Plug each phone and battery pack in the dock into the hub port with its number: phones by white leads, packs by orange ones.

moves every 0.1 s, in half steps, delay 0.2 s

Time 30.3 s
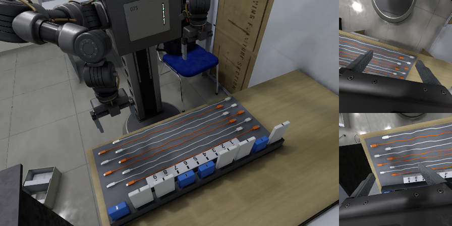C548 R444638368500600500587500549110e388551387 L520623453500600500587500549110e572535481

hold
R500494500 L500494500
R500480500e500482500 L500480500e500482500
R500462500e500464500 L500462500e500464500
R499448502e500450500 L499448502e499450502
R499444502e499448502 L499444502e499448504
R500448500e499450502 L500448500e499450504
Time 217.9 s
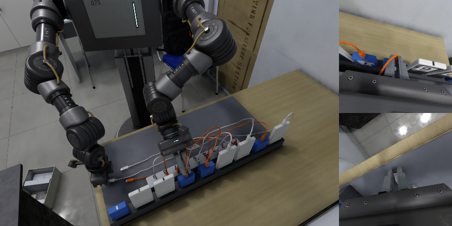C548 R427689337500600500480500598011e395590379 L504659330534562430410500457007e526573386

hold
hold
L497496505
L491484518
L481472532500502502500
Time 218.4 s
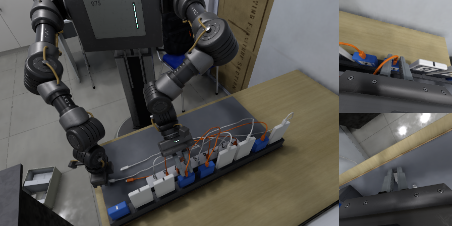C548 R427689336500600501480499598011e395590379 L505659330533564431410501457019e527572386

L469464542500508510500
L459466546499516518500
L449474544500520524500
L440486539501522528500
L429494533499522531500
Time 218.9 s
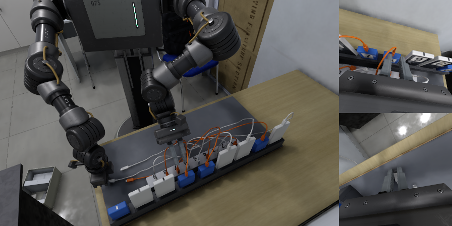C548 R427689336500600501480499598011e395590379 L499652338526566430408495462019e529568387

L420500532498522533500e544512517
L414506529496518535500
R500498500500500498500 L409510526496516537500
R502476502501500496500 L407516523497514539500
R505452503502500489500e458454483 L406518521495512540500e529568517
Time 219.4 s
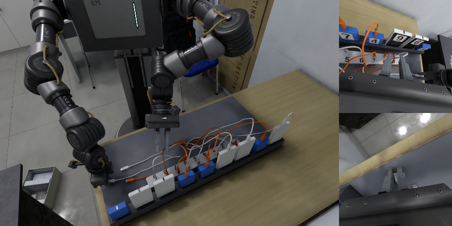C548 R427689336500600501480499598011e395590379 L482651347495568427407471478019e539569391

R507438507504498479500 L409518516493508540500e519574517
R510440510507498470500 L411520514493504540500e506578513
R515450514510498464500 L418522506491500538500e492586512
R519456513509498462500 L427524501489496539500e473588507
R521464515509498462500 L438526493486488535500e454590504
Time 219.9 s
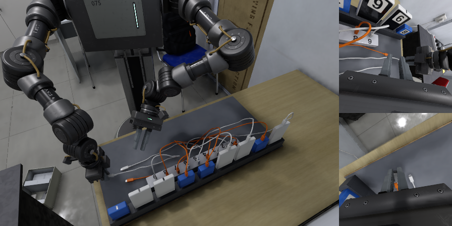C548 R429679338512599503479500598011e383581376 L459655352468559426420441487019e544585394

R523470516508498464500 L451524486485482531500e440596507
R524478518508498464500 L463522484484480523500e438600515
R521484517508498464500 L479518483486480515500e445590520
R519488513507498470500 L489514484489486508500e465564518
R516494509506500479500 L493510483e484538513
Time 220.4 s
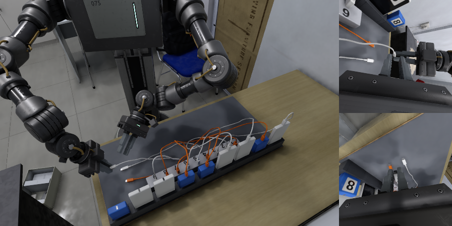C548 R434670341542590510478500597011e365582376 L445661350462542417440421487019e533607396

R511496504 L494508479
R505500503501500496500 L492510477
L492510479
L493508485
L497504492
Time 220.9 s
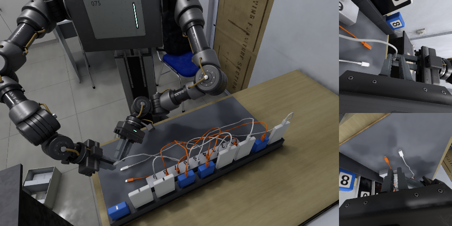C548 R438668343555582513477500597011e359586377 L442663346466537413444418487019e529616398

hold
R500500500
hold
hold
hold
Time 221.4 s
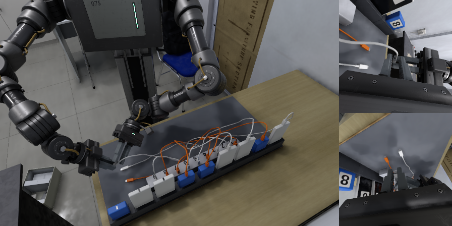C548 R437668343556582513477500597011e359586377 L441664344466537413444418487019e528616399

L500500500
R500498502
R499498504
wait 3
L500500500500500500481
hold
hold
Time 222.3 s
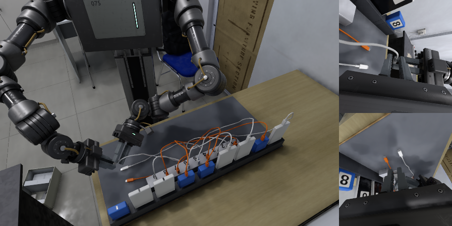C548 R437668344556582513477500597011e358586377 L441664344466537413444418487019e528616399

hold
hold
hold
R500498500500500500510
R500498500500500500509
hold
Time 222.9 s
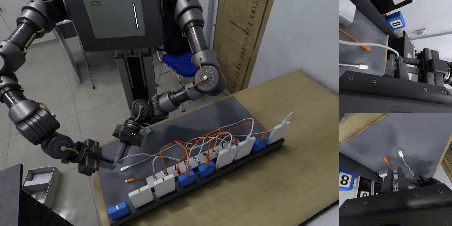C548 R437668344556582513477500597011e358586377 L441664344466537413444418487007e528616399

hold
R498498500
R487482498
R473466499 L500496500502498500500
R454458514500494500500 L505474493505498491500
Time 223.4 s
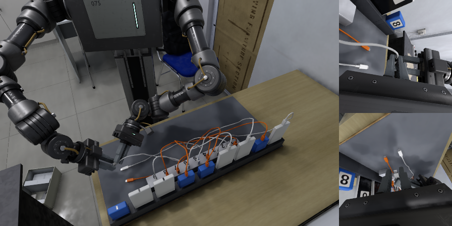C548 R437668344555582513477500597020e358586377 L441664344466537413444418487007e528616399

R438462539500486500500 L512448486507496481500
R431474557500484500500 L519432480509494472500
R435488566500488500500 L524432484511494470500
R441498569502490500500 L528440489511494470500
R445502571502490500500 L535448490511494470500
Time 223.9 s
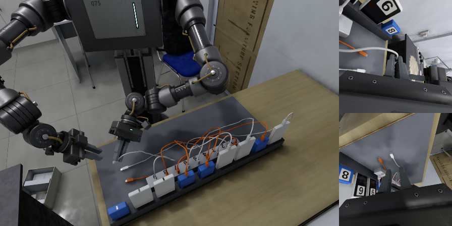C548 R424660351554582517470500595020e345580379 L444655341475545414434427481007e531612397

R446506573502490500500 L537454489511494470500
R443508577500488500500e435496532 L545456488511492468500
R444510575500488500500e441494533 L551462489510492466500
R454508563500488500500 L555468488510490464500e421544524
R469506544502492500500 L554476486512490465500e434520506
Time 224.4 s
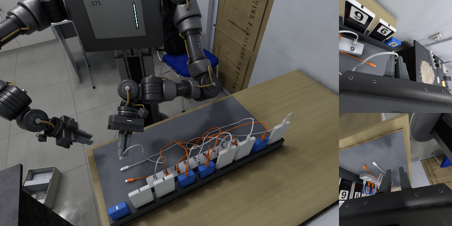C548 R410661369553582522462500592020e328580387 L453643338492558419419449472007e525634410

R486504523 L555484480512492465500e450506495
L555490476514492465500
L553492468512492463500
L552500462512492465500
L554506450511494468500
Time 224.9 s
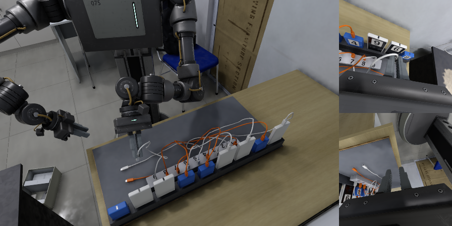C548 R405662377552582525457500590020e320579391 L467639334516564425410478462007e511640413

L551510442510496474500
L541510444
L527508459
L513504479
L503500493
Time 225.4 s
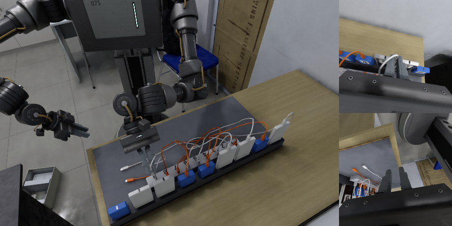C548 R405662377552582525457500590020e321579391 L478641321533564431410500457007e513630404

hold
hold
hold
hold
L515502505
L530506511
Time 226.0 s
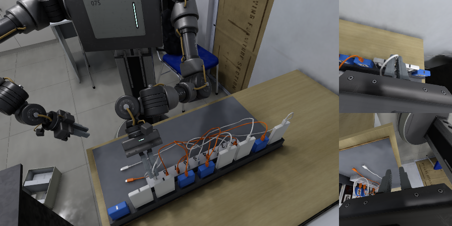C548 R405662377552582525457500590020e321579391 L479642319533564431410500457007e515628403

L536510510
L530514509500500498500
L517512503
L507512503
L500510500
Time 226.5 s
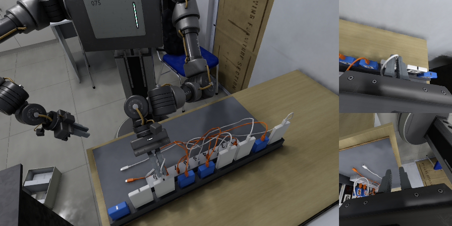C548 R405662377552582525457500590020e321579391 L486644321533564431410500457007e519630406

L498510500
L500512500
L500518500
L500526498
L502534498
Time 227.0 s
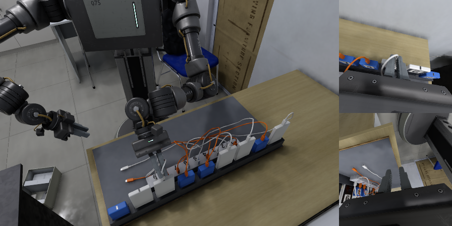C548 R405662377552582525457500590020e321579391 L486646321533563430410500457007e521629406

L502534498
hold
hold
hold
R515504483499500504500 L502514498
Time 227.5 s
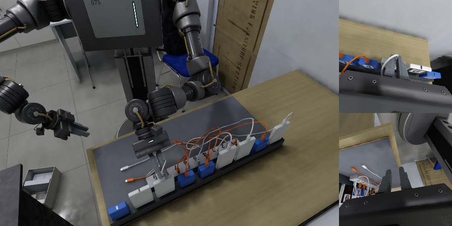C548 R405662377552582524457500590020e321579391 L486647322534562429410500457007e524628405

R532506472497500509500 L502502498504500501512
R546506463494500511500 L502500498
R550506461492500514500 L500498502
R550508461493502516500 L491484518
R550510463493502516500 L482468534500500502500
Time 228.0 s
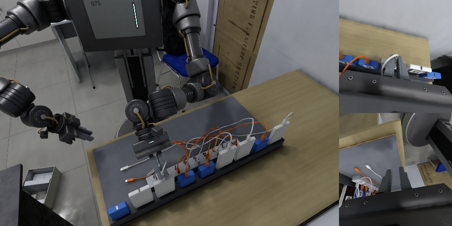C548 R411663372547585522457500590020e327579387 L486647321533564430410500457015e522629405

R550514463493502517500 L477462545501498506500
R550514463491502518500 L478464551502498512500
R550516463491502518500 L479470554502496524500
R548518463489502518500 L482476558502494532500
R545522466489502520500 L481482562500492536500
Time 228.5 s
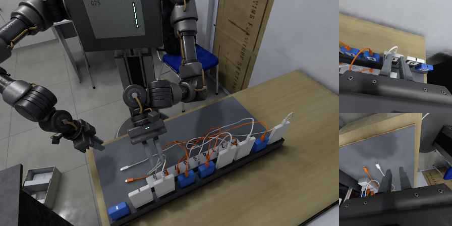C548 R424666362535592517459499591020e347578379 L482640330529566431410495457019e514637411

R543524466490502522500 L482488568501492538500
R538526471490502522500 L482496572501492538500
R534528474489502520500 L481502576501492538500
R527530479489502520500 L482508584501492538500e445542581
R523532482490502522500 L483512588502494536500e466542585
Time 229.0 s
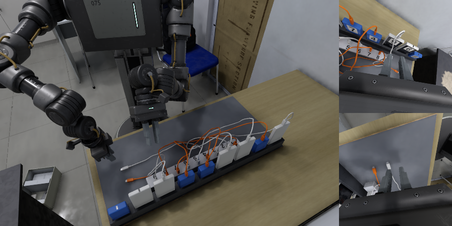C548 R434672354518598509460499592020e370577375 L477637347511574433419468451019e498650426

R518534487490502522500 L482520595502494536500e490542593
R516536489489500520500 L482524595502494536500e491538601
R509536492494500513500 L486524584502494532500e498532594
R506532497497500505500 L489518563500496524500e507522572
R500520498 L494510534e513512538
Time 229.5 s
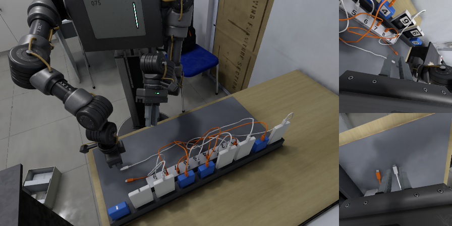C548 R439680350501600501461500592020e390581377 L473641369490575435436445446019e490660448

hold
hold
hold
hold
R500510500
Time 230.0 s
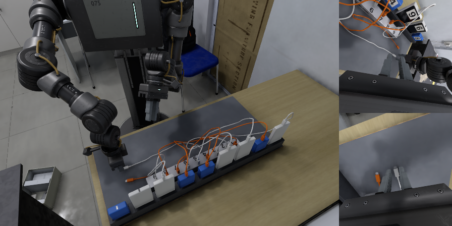C548 R439683349500600500461500592020e394584378 L472642375485574435441440446019e491663457

R500520500
R500526500
R500522498
R500516500
R500510500
R502504500500500500500
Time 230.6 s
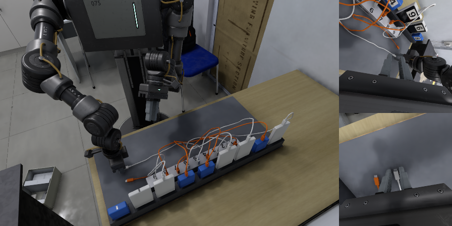C548 R439688349500600500461500592020e395587379 L472642375485574435441441446019e491663457

hold
hold
R498498500500500500480
hold
hold
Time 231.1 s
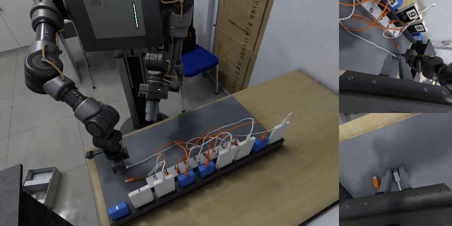C548 R440689349500600500461500592020e396588379 L472642375485574435441440446019e491663457

hold
hold
hold
R503476504506500497500 L470516489
R505454505509502492500e484466489 L439532476
R505444507518504485500 L420550461
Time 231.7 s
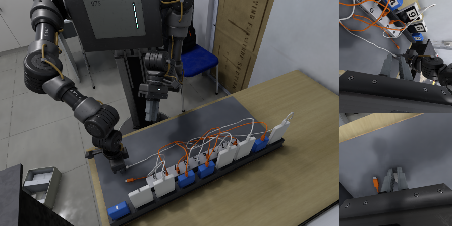C548 R439689349500600500461500592011e395588379 L472643375485574435441440446019e491663457

R506456511524504477500 L421560453
R508462513530506472500 L436570450
R511466514530506472500 L457566455500500502500
R513470518530506472500 L481542473
R514472520530504472500 L494518491
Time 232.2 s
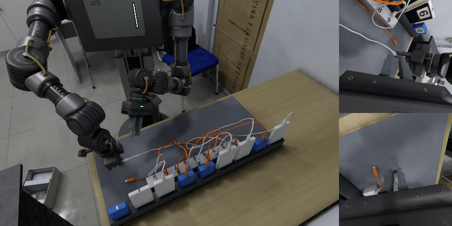C548 R441677352517597517464490593011e388582377 L455656365486574435441441445019e501661448

R514474520530506472500 L498502500
R513476518530506472500
R513482518530506472500
R515488516530506472500
R515490518530506472500
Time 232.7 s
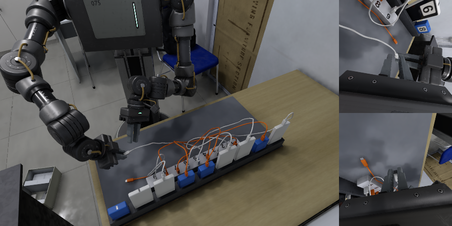C548 R445671356540583539464475590011e382585376 L453660363485574435441440446019e507660444

R515492516528504473500 L500500500
R512494512522504478500 L499504496
R512496508516504485500 L499510492
R509498505509502492500 L498516486
L497520482
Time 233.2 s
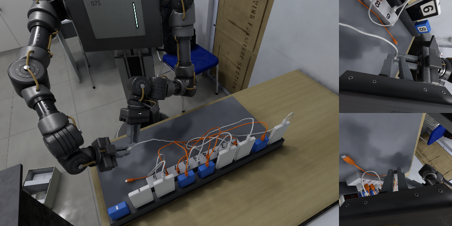C548 R448669360558562553461464585011e383593378 L453660362485574435441440446019e507660444

L497518484
R498500500500500500500 L498514488
hold
hold
hold
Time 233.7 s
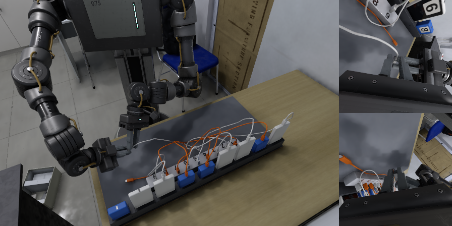C548 R449668360559560554460463584011e385594378 L453665359485574435441440445019e512657440

hold
L500500500
L500500500500500500481
hold
hold
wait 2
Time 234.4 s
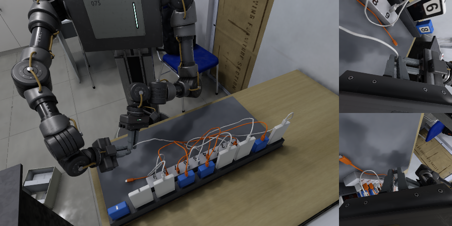C548 R449668360559560554460463584011e384594378 L453665359485574435441440445007e512657440

hold
R500498500500500500510
R500498500500500500509
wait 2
R493494495
R483482483
R460472481494500501500 L503488493496504499500
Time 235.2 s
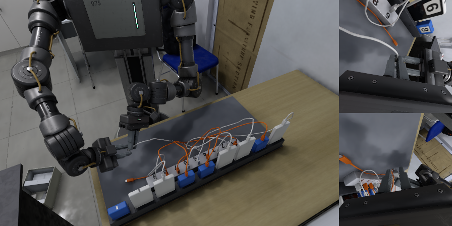C548 R449668360559560554460463584020e384594378 L453665359485574435441440445007e512657440

R435470491480498503500 L507468481485510497500
R415474511470496503500 L512448465477516494500
R404480529468496504500 L511440459472520491500
R400488544472496503500e334486523 L511440457471524487500
R404494552474496505500e352486536 L509444460475528484500
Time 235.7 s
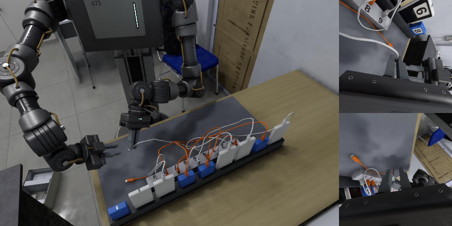C548 R438663358557566548460471587020e367589377 L454659355483569429437437454007e517655436

R409498557474496505500 L507452460480530481500
R409500561472496505500 L502458463486530478500
R416502555476496502500 L499458462491526471500
R439502543480496502500 L497468462498522466500
R464502527488496502500 L499474462502514463500e376490465
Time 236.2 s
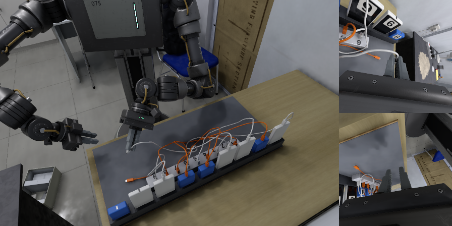C548 R414662370553578532459491591020e330587386 L456646345474557422421441483007e524648426

R486500513494498501500 L501480461505508460500e373484470
L499486462507502460500e403474468
L497490462507494460500e454460455
L499492460505486460500e492448443
R502500500 L503494457504480465500e507438436
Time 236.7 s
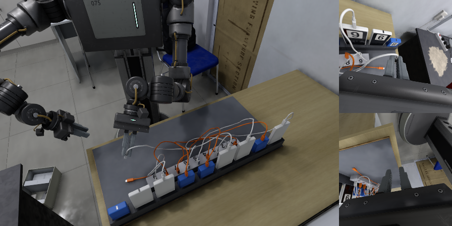C548 R405662377552582524457500590020e319586393 L455640336483565426406468493007e498645419

L506498454503474471500e511428435
L508502454500468478500e509424437
L511504449497464484500
L514506443496464489500
L522508439495472493500
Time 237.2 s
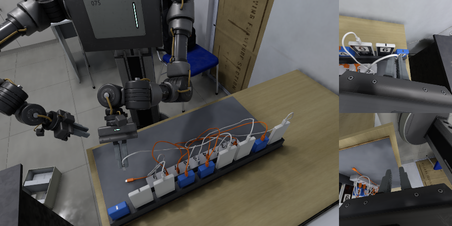C548 R405662377552582525457500590020e320586393 L456639325516568428403495475007e498629403

L522510443
L521508458
L512504478
hold
L496500503500500500500
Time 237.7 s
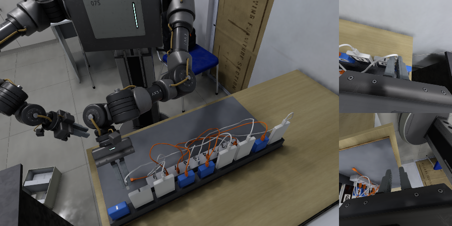C548 R405662377552582525457500590020e320586393 L460641311533564431410500457007e499612393

hold
hold
hold
L517502505
L532504509
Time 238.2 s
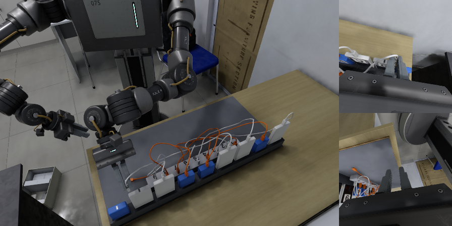C548 R405662377552582525457500590020e320586393 L461641310533564431410500457007e500611392

L538510509
L530512509
L515514505
L506512501
L500510500
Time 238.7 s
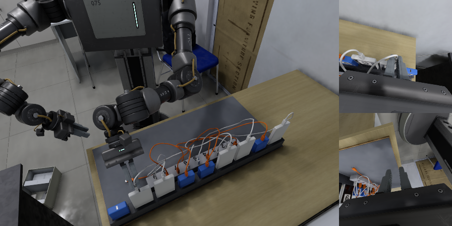C548 R405662377552582525457500590020e320586393 L467643312533564431410500457007e505615394

L500510500
L500514502
L500518500
L500526500
L502534498
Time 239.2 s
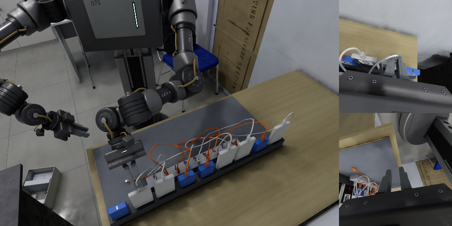C548 R405662377552582525457500590020e320586393 L467645312533564430410500457007e506615394

L502534498
hold
hold
R517504479499502504500 L504514497
R534506463497504509500 L502502498506502501512
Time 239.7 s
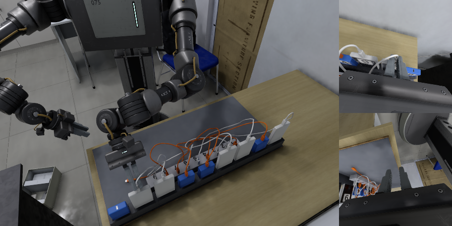C548 R405662377552582524457500590020e320586393 L467647313534562429410499457007e507614394

R550506451498504511500 L504500497
R552506452496504513500 L502500498
R535502467 Le501510506
Le506518509
Le510522512
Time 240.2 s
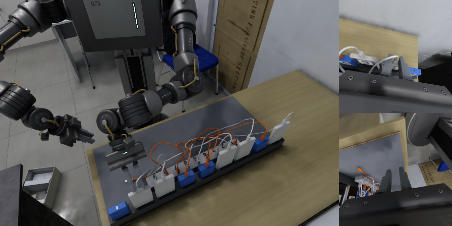C548 R413663369547585522459499591020e330586386 L468647312533564431410500457019e506615394

Le510518512
Le510516510
Le508514509
R511502492499502504500 L497492509
R530506472497504509500 L488478524
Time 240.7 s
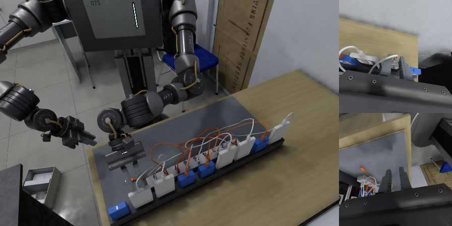C548 R415663367546586521460499592020e333585385 L467647312533564431410500457019e508620397

R549510455496506513500 L482460538498498502500
R558512447495506515500 L483444542499498506500
R558512447493506517500 L486436547500498514500e485530519
R556514449493508517500 L491438554501496526500
R556516449493508519500 L495450564502494536500
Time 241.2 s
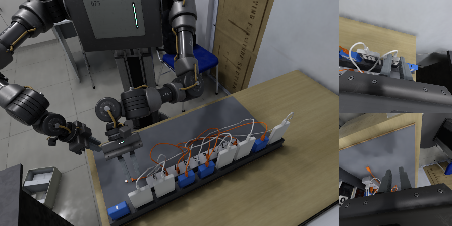C548 R422665360540590518463498593020e345584380 L465640318532565431410498457019e507624399

R554520450492508522500 L504464568501492540500
R554522450492508522500 L511480575501492540500
R549528455490510524500 L518496580501492540500
R544530460490510524500 L526512587503492540500
R538534465490510524500 L531528594503492542500
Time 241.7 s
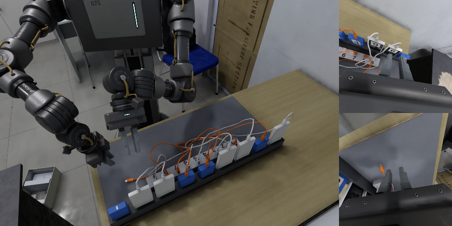C548 R436669347525596511469497595020e373582375 L464629334515572433416474453019e501637410

R531536470490510524500 L535540597501492540500e486578614
R524540475490510524500 L537552597501492538500
R517538483492508522500 L538554587502492532500
R512538490e594540550 L531548570502494524500
R507528493497502505500e551530534 L520532545500496514500
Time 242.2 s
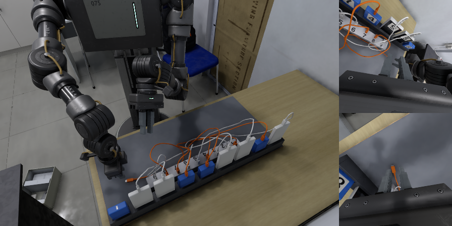C548 R445678339506600502478499597020e404586381 L472636356493575434433448448019e496656435

R499518496e517516513 L508516521
Re505506503 L501506504500500502500
hold
hold
R500510500
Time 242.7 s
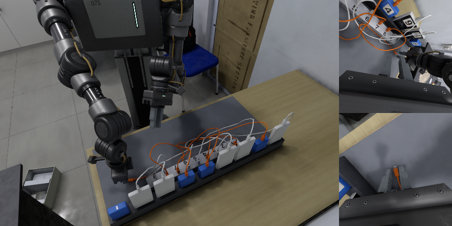C548 R446683337500600500480500598020e417592388 L477642367486574435441440446019e493661452

R500520500e505514505
R500526500e505516505
R498524498e501514504 L500500500
R500516500e498508502
R500510500e496502499
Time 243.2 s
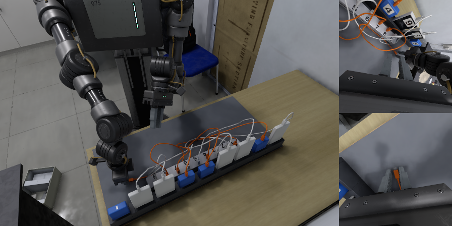C548 R446686337500600500480500598020e418595389 L477643367485574435441440445019e492662451

Re498498498
hold
hold
R500500502500502500480
hold
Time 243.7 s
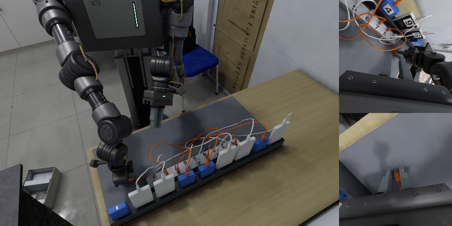C548 R446689337500600500480500598020e418595389 L477643366485574435441440445019e492661452

hold
hold
hold
hold
R501476504503500495500 L483506493491496497500
R501454508506498491500 L465514486483492495500
